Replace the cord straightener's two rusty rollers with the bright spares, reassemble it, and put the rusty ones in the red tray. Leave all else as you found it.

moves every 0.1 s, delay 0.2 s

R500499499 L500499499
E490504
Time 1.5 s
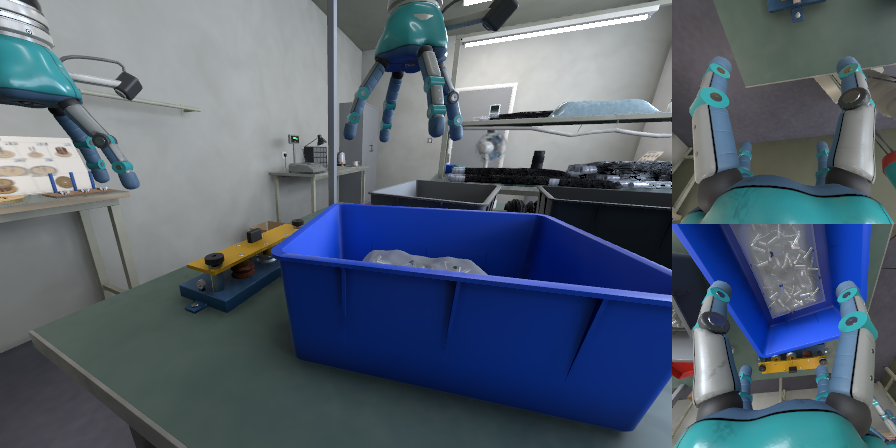C516 R522495335501600500402501482126t500427623i572500623m500572623r428500623e587451305 L424508316499600500598501518126t500573623i573500623m500427623r427500623e378464261 E490516

E465515
E433528
E408538
R501498499 E401541
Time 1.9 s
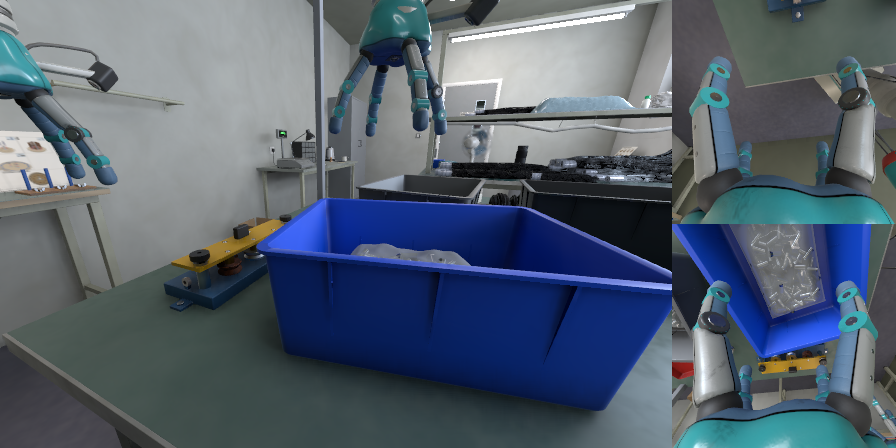C518 R514494336501600500403501474126t500427623i572500623m500572623r428500623e581450312 L418507310499600500597501526126t500573623i573500623m500427623r427500623e375463252 E485518

E416535
E446522
hold
hold
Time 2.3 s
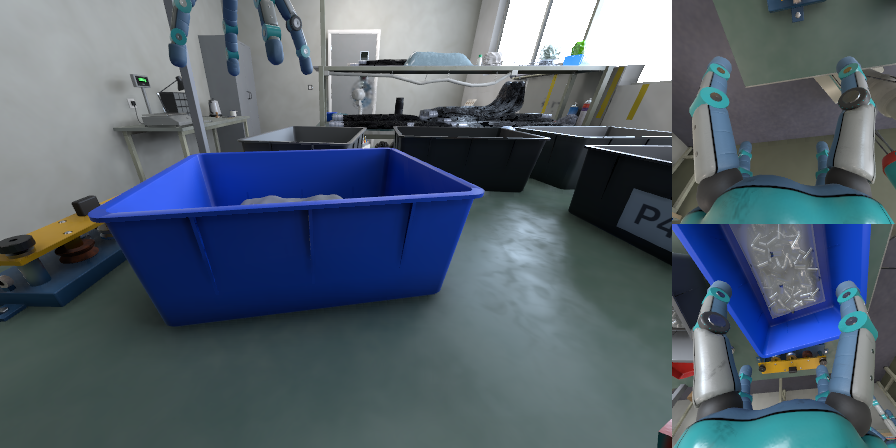C526 R476491335501600500418501442126t500427623i572500623m500572623r428500623e547447335 L394504276499600499582501557126t500573623i573500623m500427623r427500623e374460208 E465526

hold
hold
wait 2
R497499494500508500500t500505500i495500500m500495500r505500500 L505498501500507500500t500495500i495500500m500505500r505500500
R493499488500516500500t500512500i488500500m500488500r512500500 L509498503500515500500t500488500i488500500m500512500r512500500
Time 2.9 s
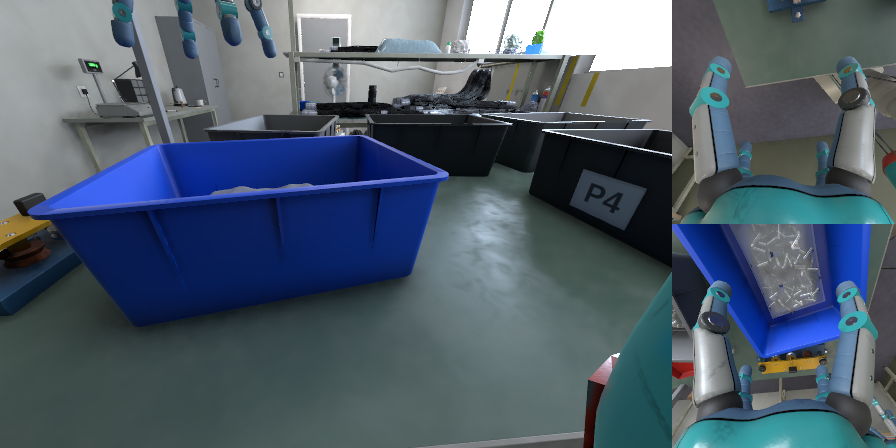C528 R466490332501600500424501435126t500427623i572500623m500572623r428500623e537446339 L390503266500600499576501565126t500573623i573500623m500427623r427500623e376459196 E460529

R489500482500519500500m500489500 L513498505500519500500t500488500i488500500m500512500r512500500
R486502477500519500500t500509499i490500499m500490499r510500499 L516498506500519500500t500490500i489500500m500511500r511500500
R483505473500519500500t500506499i490500499m500490499r510500499 L519498508501518500500t500494500i489500500m500511500r511500500
R482510470500519500500t500506500i489500500m500489500r511500500 L522499509501518500500t500495500i489500500m500511500r511500500
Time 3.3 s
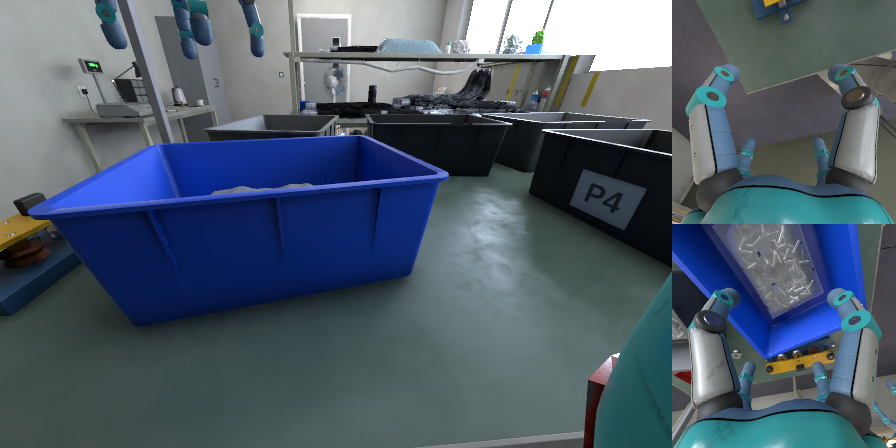C528 R463490328501600500413501450111t500438624i562500624m500562624r438500624e533446338 L393503268500600499586501550111t500562623i562500624m500438624r438500624e377459198 E460529

R483517472500519500500t500505500i488500500m500488500r512500500 L522500509500518500500t500495500i489500500m500511500r511500500
R486522477500519500500t500506500i487500500m500488500r513500500e484505494 L521501509500518501500t500494500i489500500m500511500r511500500
R491524484500519500500t500507500i488500500m500488500r512500500e488506496 L518503507500518500500t500493500i489500500m500511500r511500500
R494522490500519501500t500508500i488500500m500488500r512500500e493508499 L515505505500518500500t500492500i488500500m500512500r512500500
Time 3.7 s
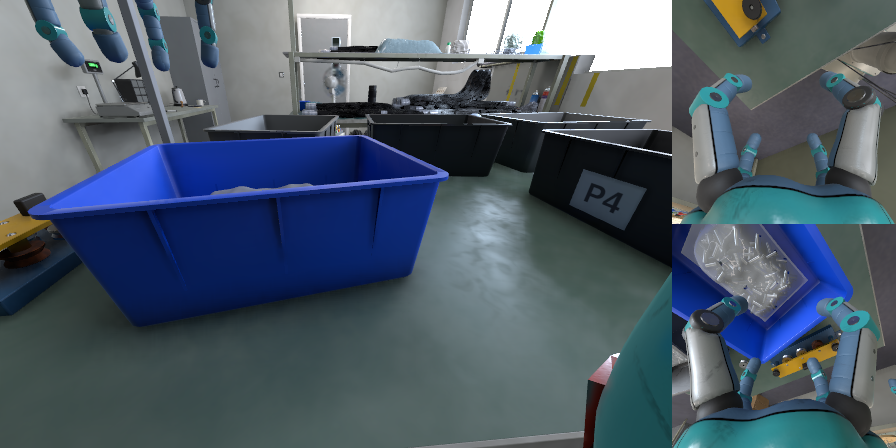C528 R455495316501600500403501476091t500445623i550500623m500550623r450500623e525446334 L402503272500600500597500525091t500555624i550500623m500450623r450500623e379460204 E460529

R498518495499519501500t500509500i488500500m500488500r512500500e497507501 L509506503500518500500t500491500i488500500m500512500r512500500
R500513498499517500500t500509500i488500500m500488500r512500500 L505506502500517500500t500491500i488500500m500512500r512500500
R500506499500511500500t500512500i490500500m500489500r510500500 L502503500500511500500t500489500i489500500m500511500r511500500
Rt500512500i495500500m500495500r505500500 L501500499t500488500i494500500m500506500r506500500
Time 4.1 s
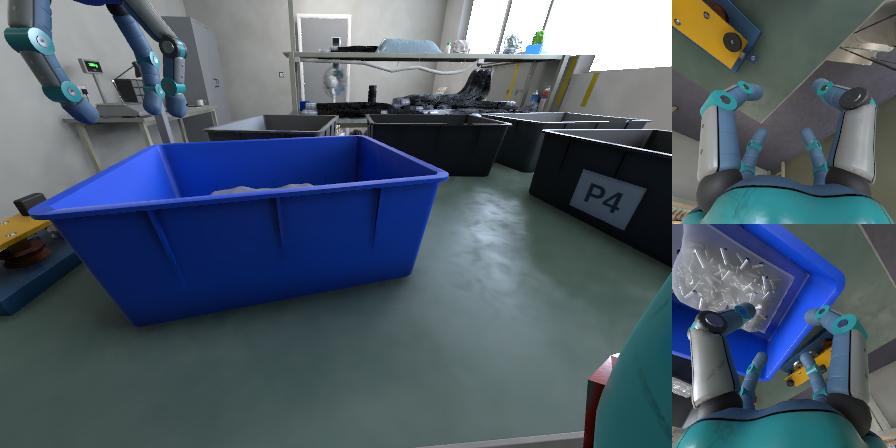C528 R452505312501600500400501504068t500454623i536500623m500536623r464500623e521449333 L408506274499600500600501499069t500545624i537500624m500463624r463500624e380461208 E460529

Rt500512500i496500500m500496500r504500500 Lt500487500i495500500m500504500r505500500
Rt500504499i493500498m500493498r507500498 Lt500494498i491500497m500509497r509500497
Rt500516494i474500488m500474488r526500488 Lt500483493i473500487m500527487r527500487
Rt500503500i498500500m500498500r502500500 Lt500494499i493500498m500507498r507500498
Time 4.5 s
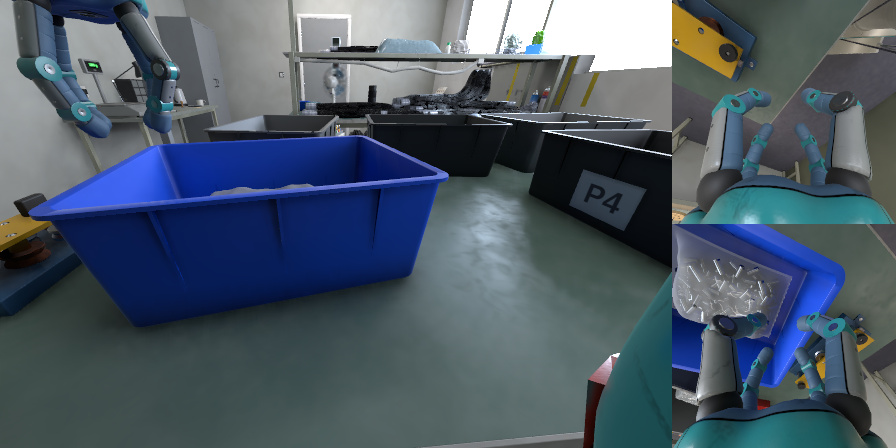C528 R452507312501600499401501514045t500468623i527500623m500527623r473500623e521450334 L408507275499600500599501489045t500531624i527500624m500473624r473500624e380462209 E460529

R501497499t500514495i484500492m500484492r516500492 L501497499t500486495i486500493m500514493r514500493
Rt500496503i513500505m500513505r487500505 Lt500506503i515500506m500485506r485500506
R501497499
hold
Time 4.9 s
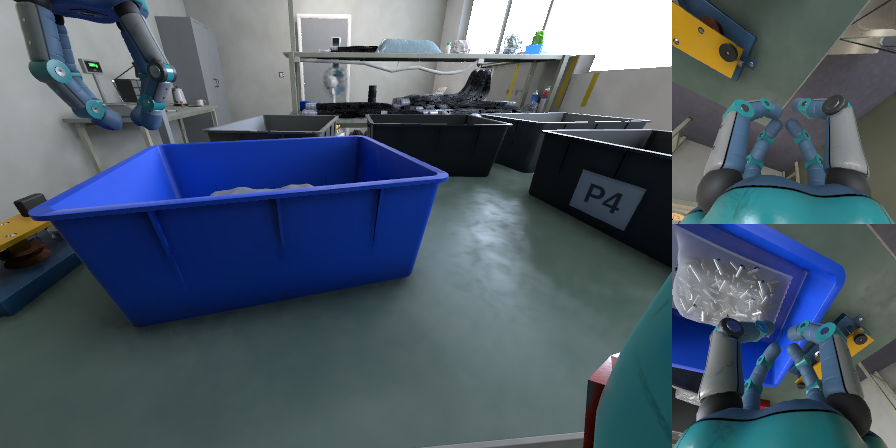C528 R452507312501600500401501514023t500478621i514500619m500514619r486500619e521450334 L408507275499600500599501489018t500519620i512500618m500488618r488500618e380462209 E460529

hold
R501499499
B498500503
B492500514
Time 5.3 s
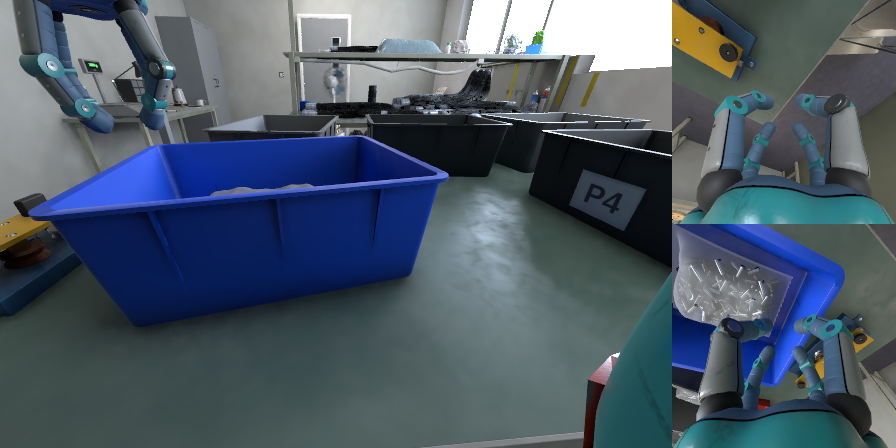C528 R452506312501600500401501514036t500474623i524500623m500524623r476500623e521449334 L408507275499600500599501489037t500526623i524500623m500475623r476500623e380462209 E460529

B484500530
R501497496 L501497496 B476500545
B470501557
B465501570
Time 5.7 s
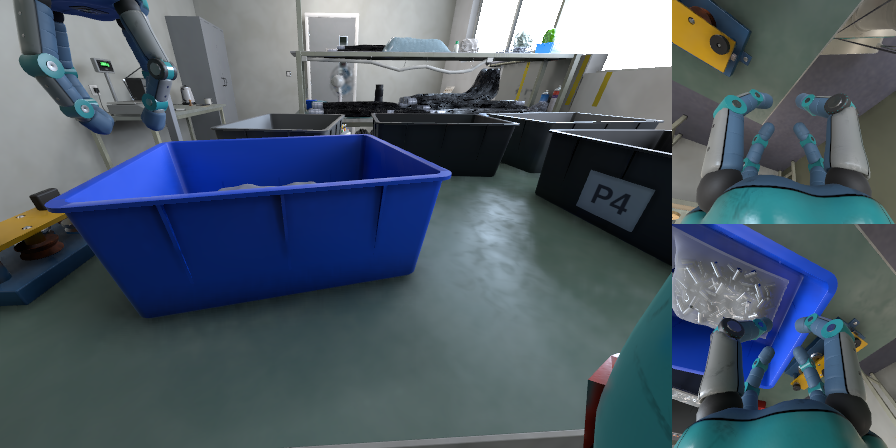C528 R452507312501600499401501514037t500474623i525500623m500525623r475500623e521449332 L408507274499600499599501489038t500526623i525500623m500475623r475500623e381462205 E460529

R500499500 L500499499 B462502581
R499499499 B460503588
L500499499 B461505592
B464506590
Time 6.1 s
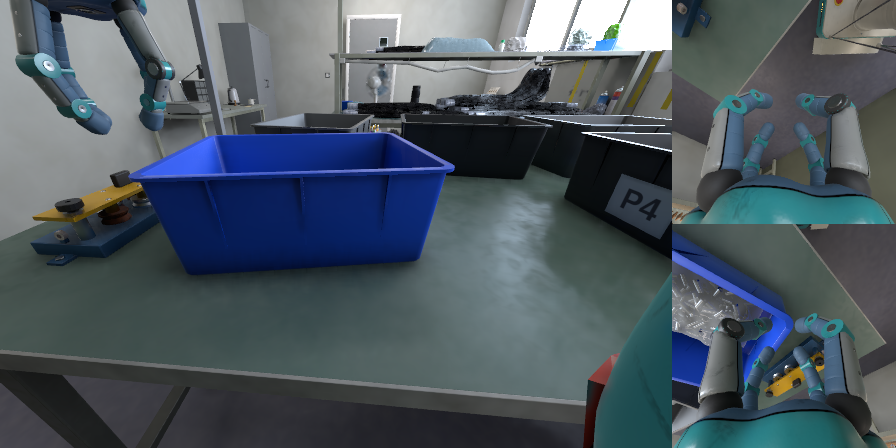C528 R452507311501600500401501514037t500474623i525500623m500525623r475500623e521450334 L408507274499600500599501489038t500526623i525500623m500474623r475500623e380462208 E460529

B469508583
B476510573
B483512558
B491514542
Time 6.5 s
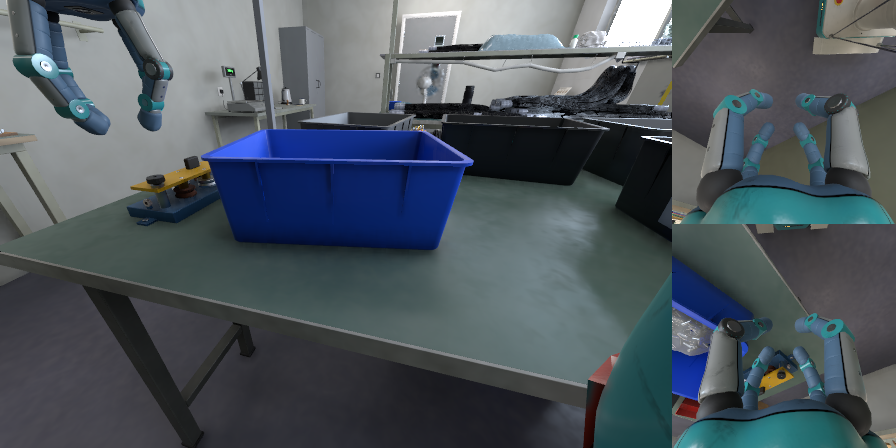C528 R452506311501600500401501514037t500474623i525500623m500525623r475500623e519450333 L408507274499600500599501489038t500526623i525500623m500474623r475500623e381462205 E460529

R501499501 L500499501 B499515530
L500499501 B506516521
B513517516
L500499501 B520518514
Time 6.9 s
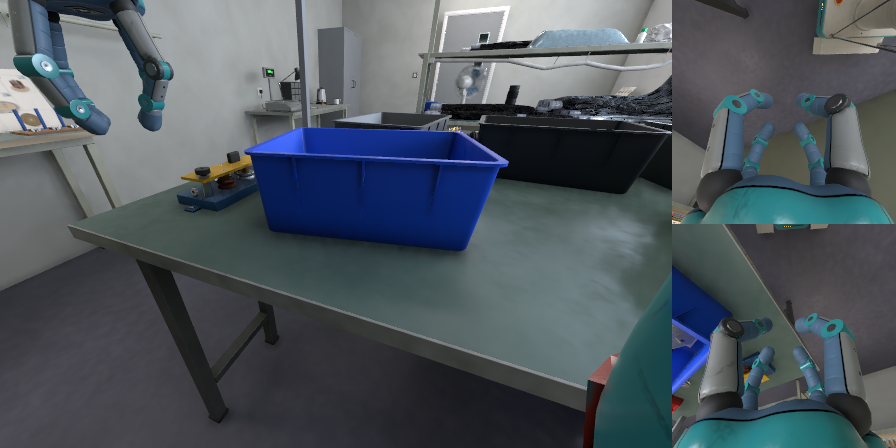C528 R452506311500600500401500514037t500474623i525500623m500525623r475500623e520450334 L408506274499600500599501489038t500526623i525500623m500474623r475500623e380462208 E460529

B526519520
B531520530
B536522538
B540523545
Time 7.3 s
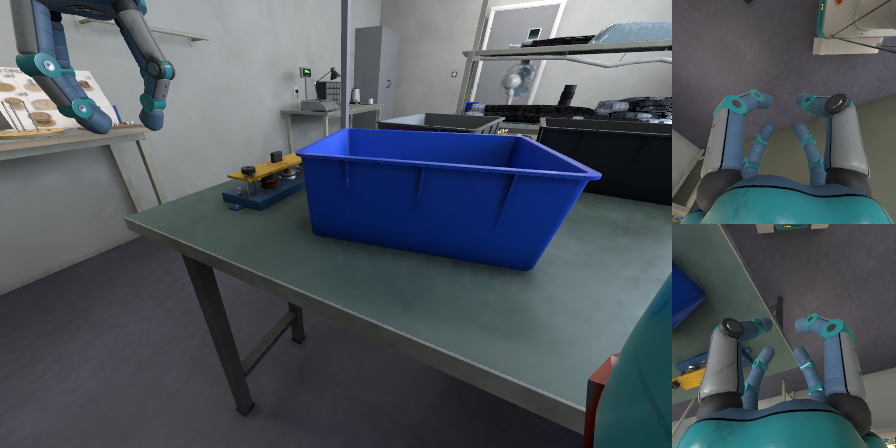C528 R452506311500600500401500514037t500474623i525500623m500525623r475500623e520450334 L408506274499600500599501489038t500526623i525500623m500474623r475500623e380462208 E460529

B545525551
B548527555
L499500499 B549529557
R499499499 L500499499 B550532558
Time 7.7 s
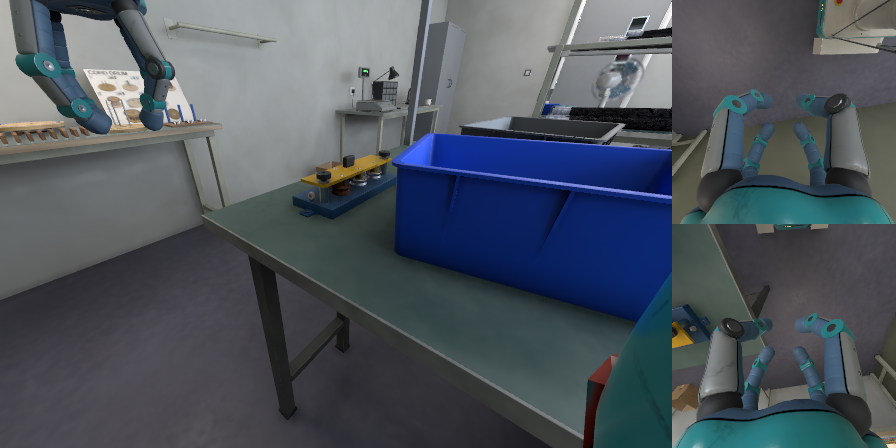C528 R452506311500600500401500514037t500474623i525500623m500525623r475500623e520450334 L408506274499600500599501489038t500526623i525500623m500474623r475500623e380462208 E460529

B550534557
B550536557
B548539554
B546541549
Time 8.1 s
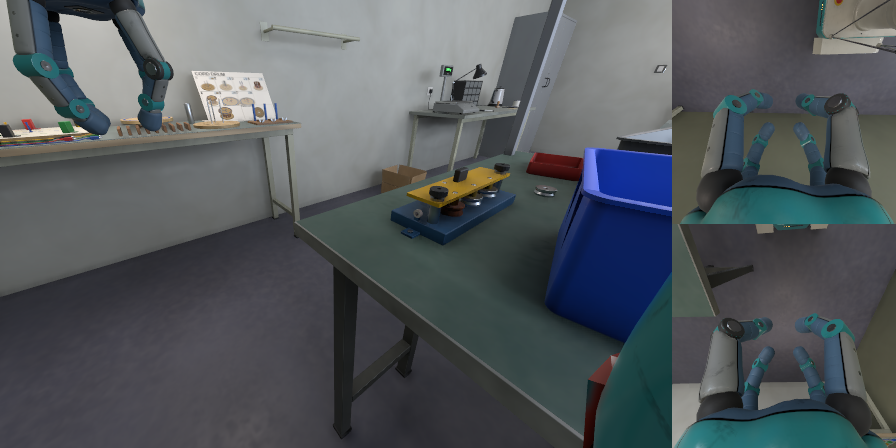C528 R452507311501600500401501514037t500474623i525500623m500525623r475500623e520450333 L408507274499600500599501489038t500526623i525500623m500474623r475500623e380462208 E460529

B543543542
B541545536
B538546529
B534548520
